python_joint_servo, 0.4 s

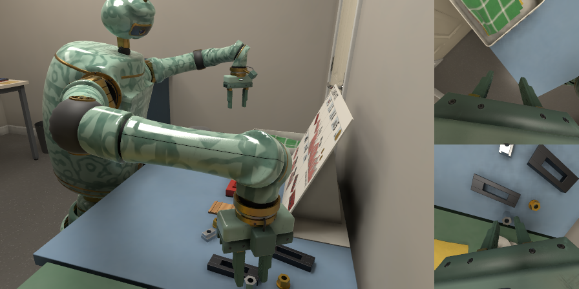R joints 123 73 -115 67 -113 101 -144, 517 -595 50, 0 0 -100, 96 28 0, 31. L joints 116 50 -86 107 142 -123 37, 514 235 144, 0 -1 -100, -90 -44 0, 55. Torso joints 184. Base. Camera 467 -986 430, -2 93 -36, 100 3 2
right.servo_j([2.154, 1.269, -2.008, 1.175, -1.980, 1.771, -2.520])
right.gripper.move(0.031)
left.servo_j([2.031, 0.872, -1.504, 1.866, 2.482, -2.138, 0.637])
left.gripper.move(0.055)
torso.move(0.184)
base.move(0.000, 0.000, 0.000)

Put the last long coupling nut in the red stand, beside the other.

right.servo_j([2.105, 1.269, -1.999, 1.174, -1.952, 1.713, -2.490])
